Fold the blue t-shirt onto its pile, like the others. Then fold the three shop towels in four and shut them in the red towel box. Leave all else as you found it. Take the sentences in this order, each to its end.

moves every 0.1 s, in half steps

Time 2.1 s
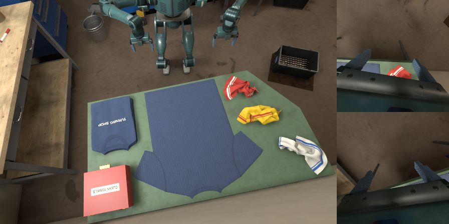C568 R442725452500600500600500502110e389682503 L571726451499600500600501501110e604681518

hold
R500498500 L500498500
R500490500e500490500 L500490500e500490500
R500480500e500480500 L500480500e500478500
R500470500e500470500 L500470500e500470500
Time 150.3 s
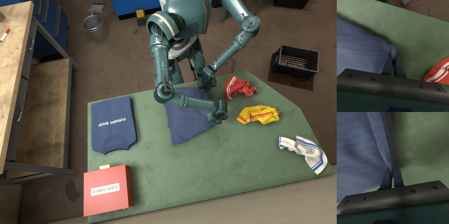C568 R550761335501600500598499518007e480681344 L541763388500600500598500518007e592674431

hold
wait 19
R494506500 L498500500
R494494500 L496490500
R494478498 L494476500
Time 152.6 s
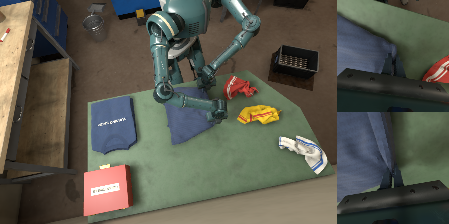C568 R549760335500600500598500518007e479680344 L540761388500600500598500518007e592673431

R494454496 L492454500
R494436498 L488436498
R492430498e484462494 L488430498
R492428498 L490432500
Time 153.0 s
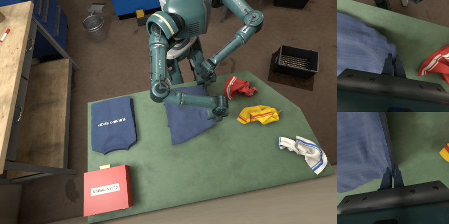C568 R548746334500600500598500518007e476674343 L538747388500600500598500518007e593666431

R492430498 L494432502
R492432498500502498500 L496432502498502498500
R492430498498504496500 L498432500496504498500
R490430498498506496500 L500432502496506496500
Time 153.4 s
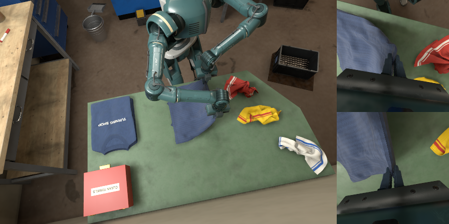C568 R546731334502600499599498516007e471668343 L537732388501600498599499516007e594658432

R490430498496506496500 L500432504496506496500
R488430500496506496500 L498432504496506496500e500454508
R488430502498506496500 L498432504496506496500e500454510
R488432502498506494500 L500432504496506496500e502458512
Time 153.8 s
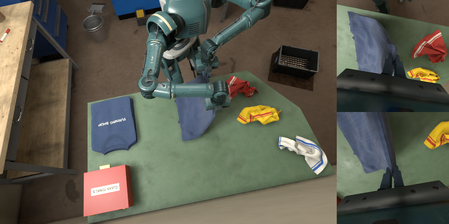C568 R543717334505600496599496512007e466663343 L537718389504600494599497512007e595648434

R488430502496506494500 L500432504496506496500
R486430502496508496500 L500432504496506496500
R486432504496508496500 L498432506496506496500
R488432504496506494500 L500432506494508496500
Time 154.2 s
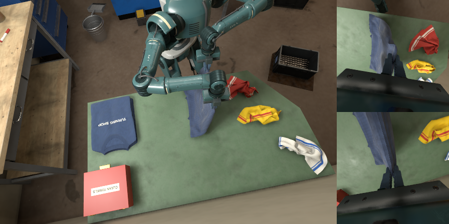C568 R540700335509599492599491506007e461659344 L537701390506599490600494507007e595640437

R490430502498508494500e482472506 L500432504494508496500
R488432504498510492500 L502432502494510494500e496460516
R488432504496514492500 L506432504494514492500e496458518
R490432506496516490500 L512432506494514492500
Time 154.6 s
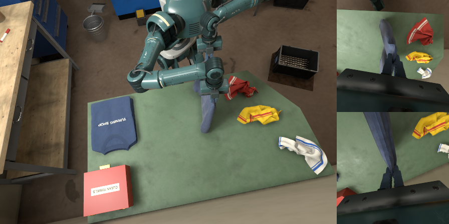C568 R538687336514598489599486499007e458653345 L537687390509598485600490499007e595632440

R490432508496516488500 L518434506494514492500
R490432508496516488500 L522432506492516490500
R490432508496516490500 L522432506492516490500
R490434508496514490500 L524434505492516490500
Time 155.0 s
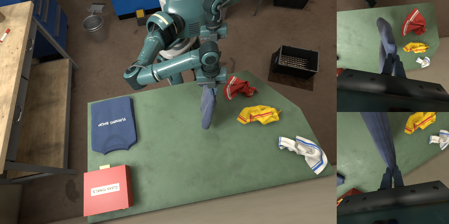C568 R535670338521596483596477487007e456649347 L543671392514596477598483488007e596625446

R492448506496512492500 L520450506494512492500
R494464504498508494500 L514466504496508496500
R498482502 L506482502
L504494500500502498500
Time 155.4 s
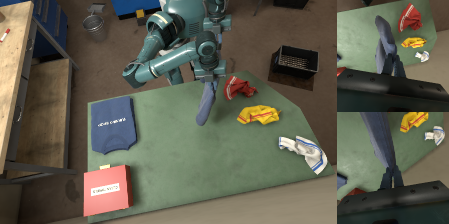C568 R534663339524595481595473483007e455647347 L545664393515595473596480483007e598622449

hold
hold
hold
hold
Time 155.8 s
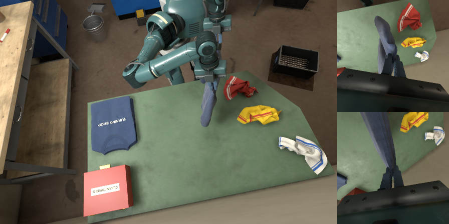C568 R534663339524595481595473483007e455647347 L545664392516595473596479482007e598622449

hold
B498498494
B494495483
B489492469
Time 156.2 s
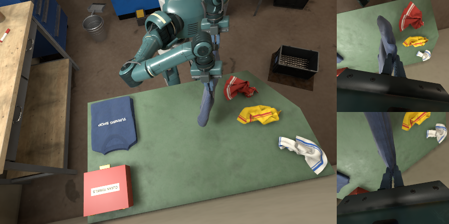C568 R528664339523595480594473480007e451647349 L541664391515595473596479479007e596622447

R496500500500502498500 B484489456
B481486445
B478484437
R498498500 B475483431
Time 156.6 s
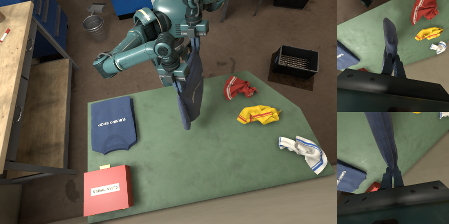C568 R499664339520595477590473465007e423647361 L520664389511595471591479465007e581622435

B474482427
R498498502 B474482426
B475483428
B476484433
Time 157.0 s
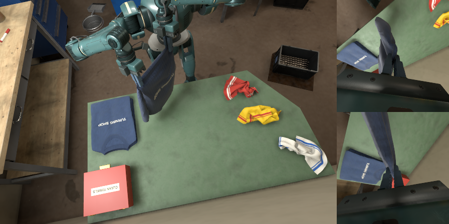C568 R451664349514595473578472444007e387647387 L484664393503595469580479444007e558622423

B479485440
B482487449
B486489459
B490493471
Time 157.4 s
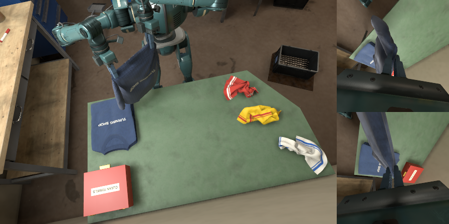C568 R425663361510595471569472433007e365647409 L464664399499595469571479432007e540622417

B495496485
hold
R504500498500500502500
hold
